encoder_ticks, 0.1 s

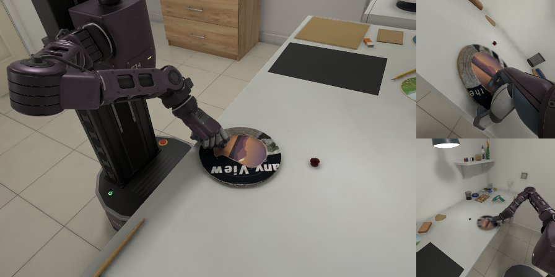R joints 115 49 -125 132 -128 62 -90, 452 -131 6, 0 0 -100, 100 8 0, 30, tips 12 10 91, 13 68 91, 5 37 60, -9 35 52, -19 34 46. Torso joints 443. Camera 778 -579 547, -43 59 -68, 84 54 -6
3356,2607,625,3549,586,2757,1029,30,12,10,91,13,68,91,5,37,60,-9,35,52,-19,34,46,443

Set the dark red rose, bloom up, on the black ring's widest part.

3356,2607,625,3549,586,2757,1029,30,13,10,91,13,68,91,5,36,62,-9,35,53,-19,34,48,443
